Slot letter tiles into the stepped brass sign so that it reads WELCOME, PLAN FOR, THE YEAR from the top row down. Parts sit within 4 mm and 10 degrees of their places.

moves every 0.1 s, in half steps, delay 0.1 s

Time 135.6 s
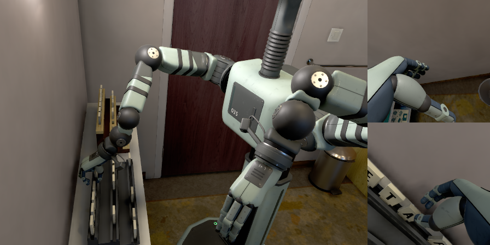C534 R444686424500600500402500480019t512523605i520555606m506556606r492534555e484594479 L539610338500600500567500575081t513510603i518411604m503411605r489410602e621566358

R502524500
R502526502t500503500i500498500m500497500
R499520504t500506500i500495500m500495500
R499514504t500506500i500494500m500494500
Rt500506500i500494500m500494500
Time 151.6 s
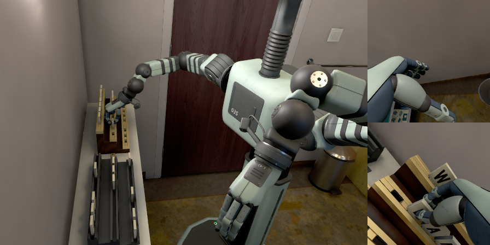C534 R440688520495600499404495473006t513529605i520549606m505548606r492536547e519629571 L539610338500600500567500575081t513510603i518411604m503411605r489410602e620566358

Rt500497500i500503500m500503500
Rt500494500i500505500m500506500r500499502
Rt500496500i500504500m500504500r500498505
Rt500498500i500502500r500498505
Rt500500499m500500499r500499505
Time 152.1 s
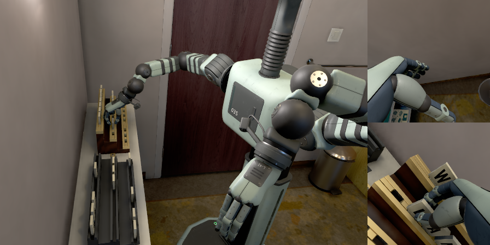C534 R440688520495600499404495473016t512525605i519554606m506553606r492534550e519629571 L539609338500600500567500575081t513510603i518411604m503411605r489410602e620566358

Rt500501499r500500504
R502496500i500499500
R502482500r500500502
R502468498
R506462487
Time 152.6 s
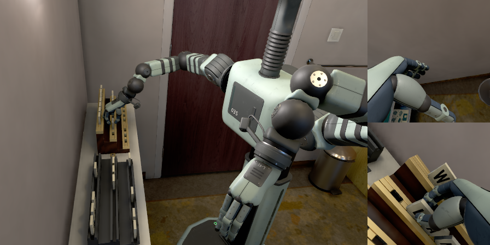C534 R440686520495600499404494473015t513526604i519553606m505553605r492534555e519628571 L539609338500600500567500575081t513510603i518411604m503411605r489410602e620566358

R510462471t500498500i500502500m500502500
R512474441t500497500i500503500m500503500
R515490417500502500500
R509498412502504498500
R505500416502506498500e406366419
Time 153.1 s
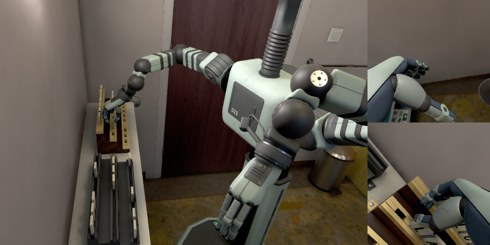C534 R442680506495600499404495473020t512523604i519555606m505556605r492534555e505609565 L539609338500600500567500575081t513510603i518411604m503411605r489410602e620566358

R502502411501506496500
R501504399499504496500
R496502395501504496500
R494502392500506498500
R494502392500506498500
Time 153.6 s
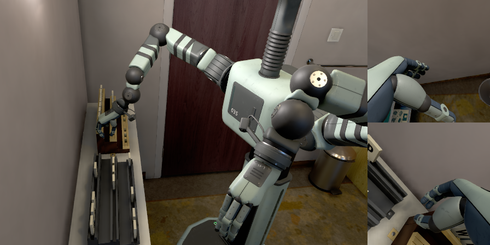C534 R442682480499600500403499478020t512523604i519556606m505556605r492534555e484590534 L539610338500600500567500575081t513510603i518411604m503411605r489410602e620566358

R494504392
R493506396
R494508404
R496510423
R497512447
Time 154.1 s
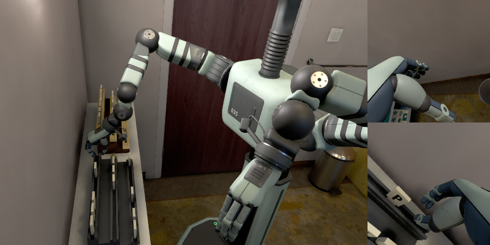C534 R440684453500600500402500480020t512523604i519556606m505556605r492534555e479590506 L539610338500600500567500575081t513510603i518411604m503411605r489410602e621566358

R499510474
R501504492
hold
hold
hold
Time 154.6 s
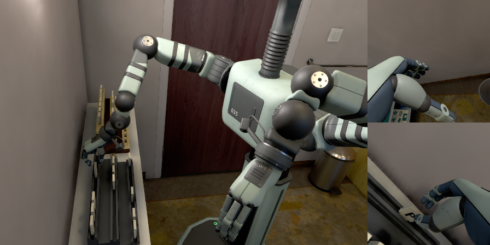C534 R440686447500600500402500480020t512523604i519556606m505556605r492534555e479591502 L539610338500600500567500575081t513510603i518411604m503411605r489410602e621566358

hold
hold
R497498504
hold
hold
R502500502
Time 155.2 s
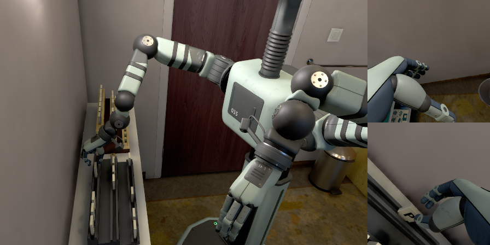C534 R439686448500600500402500480020t512523604i519556606m505556605r492534555e479591502 L539610338500600500567500575081t513510603i518411604m503411605r489410602e621566358

hold
hold
R504508503
R504516503t500501500i500498500m500499500
R502524502t500502500
R502526502t501507499i500496499m500497499r500500498
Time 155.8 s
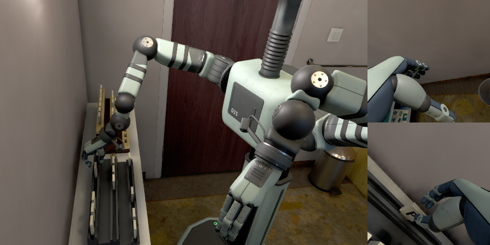C534 R439689448500600500402500480019t512524604i519554606m505555605r492534555e478593501 L539610338500600500567500575081t513510603i518411604m503411605r489410602e621566358

R502520502t500502500m500498500r500501500
R502514502t500503500i500495500m500496500r500500501
Rt500502501r500500501
R502502502t500503500i500496500m500496500
Rt500504500i500495500m500496500
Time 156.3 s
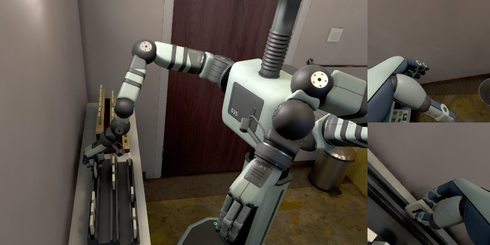C534 R439693448500600500402500480008t513529604i519549605m505551605r492534556e478596500 L539610338500600500567500575081t513510603i518411604m503411605r489410602e621566358

R502496502t500504500i500495500m500496500
R502484502t500499500i501500500m500496500
R501470504t500501499i500498499m499500500
R502464514t500507498i499496499m500499499r500500499
R504466533t501512496i499494498m500498498r500500497
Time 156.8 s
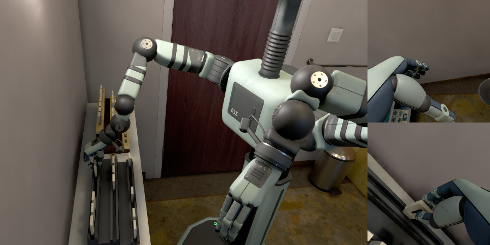C534 R439688449499600500402500480005t513529604i520546606m505548605r492534555e479592502 L539610338500600500567500575081t513510603i518411604m503411605r489410602e621566358

R504472563t501513496i499494498m500495498
R504478589r500500498e506488592
R504484605i498494498r500500498
R506488610498500500500r500500498
R506488610498498502500m499495497r500500498
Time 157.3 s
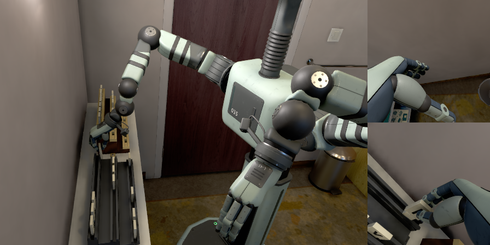C534 R440682471499600500402499480004t512531604i520546606m506548605r492534551e482589526 L539610338500600500567500575081t513510603i518411604m503411605r489410602e621566358

R508490608
R508490608499498504500t502511496r500500498
R508492606e566552624
R507496600
R506500590i499493497r500501498
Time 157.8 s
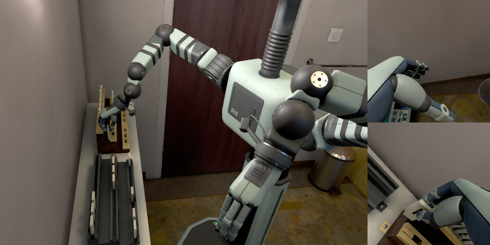C534 R442680499497600499402496479003t512531604i520546606m505547604r492534549e498600559 L539610338500600500567500575081t513510603i518411604m503411605r489410602e620566358

R506506565500498500500
R504510543
R503508523500500500500
Rr500501499
R504498501
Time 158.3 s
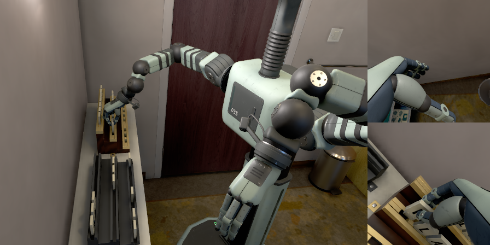C534 R442682509497600499403497478003t512530604i520546605m505547604r492535547e510619568 L539609338500600500567500575081t513510603i518411604m503411605r489410602e620566358

hold
hold
hold
hold
hold
R504498499
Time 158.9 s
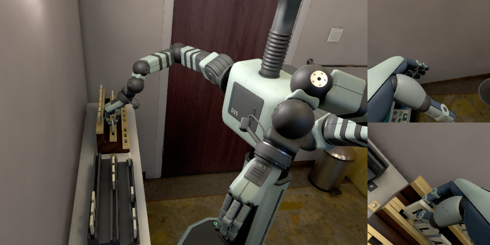C534 R442682509497600499402497478003t512530604i520546605m505547604r492536547e510619568 L539609338500600500567500575081t513510603i518411604m503411605r489410602e620566358

hold
hold
hold
R502500502498508500500
R502502502496514501500
R502504502496514501500
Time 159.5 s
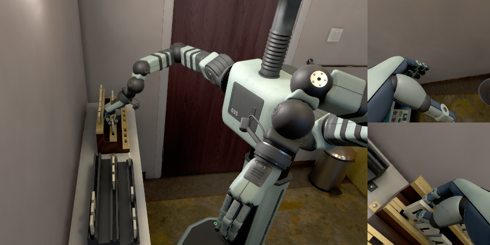C534 R442682509497600498402496482003t512530604i520546605m505547604r492536547e509618568 L539609338500600500567500575081t513510603i518411604m503411605r489410602e620566358

R504506503496512501500
R504508503
R504512503e494484497
R502514502e491478495
R502516502
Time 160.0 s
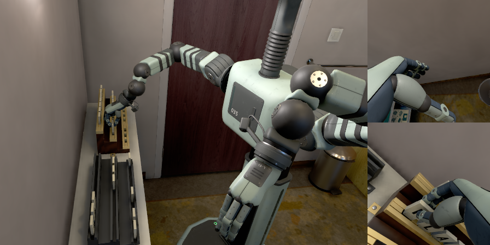C534 R442685509496600496401495488003t512530604i520546605m505547604r492536547e508616568 L539609338500600500567500575081t513510603i518411604m503411605r489410602e620566358

R502516500
R502512500
R502506502
R504502503
hold
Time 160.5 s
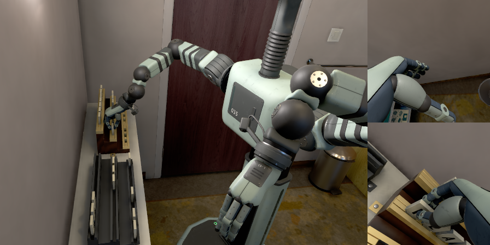C534 R442688509496600496401495488003t512530604i520546605m505547604r492536547e507614567 L539610338500600500567500575081t513510603i518411604m503411605r489410602e620566358

hold
Rt502508498i498495498m500497499
Rt501503499i499498499m500499499
Rt500499500i500501500m500501500
hold
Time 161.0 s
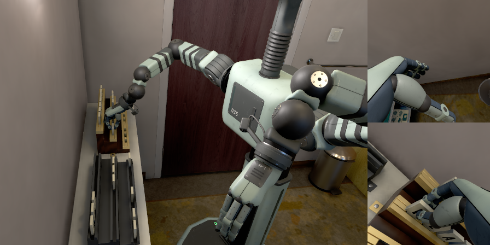C534 R442688509496600496401495488005t513529604i520546605m505548604r492536547e507614567 L539610338500600500567500575081t513510603i518411604m503411605r489410602e620566358

Ri500501500m500501500
Rt500499500i500501500m500501500
Rt500497500i500503500m500503500
Rt500497500m500503500
Ri500504500r500499502
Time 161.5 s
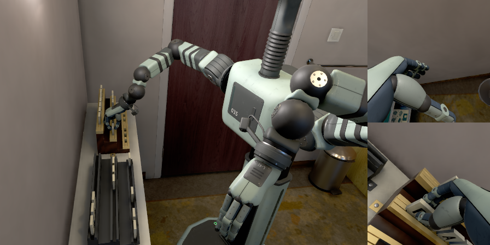C534 R442688509496600496401495488011t512526604i520549605m505551604r492536547e507614567 L539609338500600500567500575081t513510603i518411604m503411605r489410602e620566359

Ri500504500r500499504
R502496500m500501501r500500505
R502482500r500499505
R502468498r500499504
R508464489r500499503
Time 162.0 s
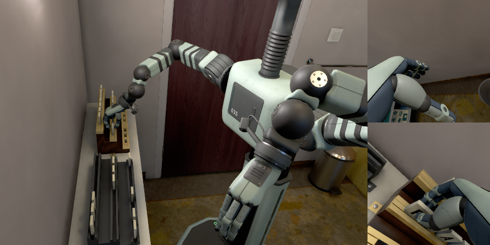C534 R442685509496600496401495488015t512526604i520553605m505553605r492534553e508616568 L539610338500600500567500575081t513510603i518411604m503411605r489410602e620566358

R514468472t500498500i500502500m500502500
R521480446m500503500r500500501
R530492421t500498500i500502500r500500501
R537502404502500498500
R540508396
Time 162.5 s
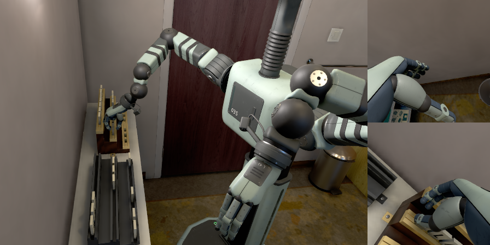C534 R448682494496600496401496488019t512523604i520555605m505556605r492534555e494595552 L539609338500600500567500575081t513510603i518411604m503411605r489410602e620566359

R542510393500498500500
R542510395500498500500
R542510397502496498500
R540510396502496498500e474496357
R540510394500496498500e487506365
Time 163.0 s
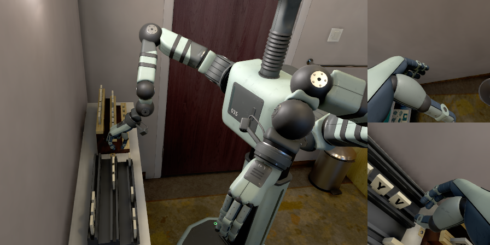C534 R458685465498600498401497485020t512523604i520556605m505556605r492534555e480587514 L539610338500600500567500575081t513510603i518411604m503411605r489410602e620566359

R540512396500496498500e499514373
R538512396502496498500
R538512398
R540510396502496500500
R540510398
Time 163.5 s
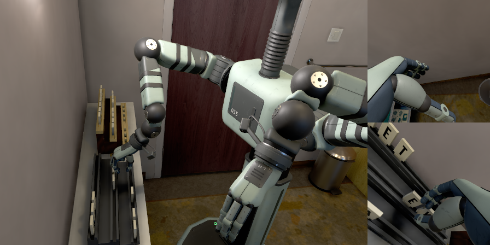C534 R469689437499600500402499482020t512523604i520556605m505556605r492534555e483591483 L539610338500600500567500575081t513510603i518411604m503411605r489410602e621566358

R540512398500498500500
R540512398500498498500
R540512398e545536421
R537512400e548540428
R537514404
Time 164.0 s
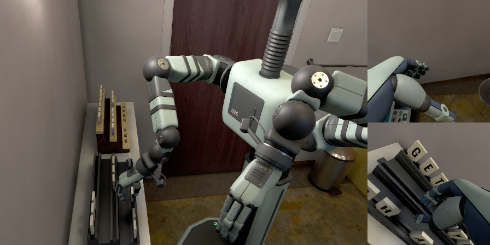C534 R479693410501600500402501481020t512523604i520556605m505556605r492534555e494599460 L539610338500600500567500575081t513510603i518411604m503411605r489410602e621566359

R534516414
R524518437
R515516462
R506508485
R502502498
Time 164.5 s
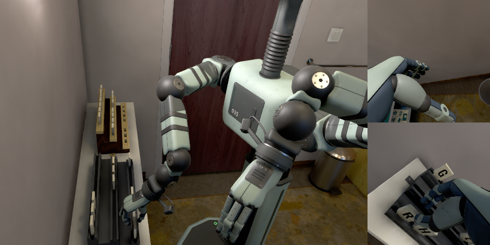C534 R485697394501600501402501480020t512523604i520556605m505556605r492534555e505606449 L539610338500600500567500575081t513510603i518411604m503411605r489410602e620566359

hold
hold
hold
hold
R500498502
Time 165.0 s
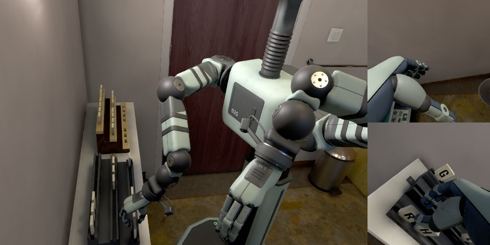C534 R485697394500600500402500480020t512523604i520556605m505556605r492534555e505606449 L539610338500600500567500575081t513510603i518411604m503411605r489410602e620566359

R497498504
hold
hold
hold
R501508504
R503518506t500502500i500498500m500498500
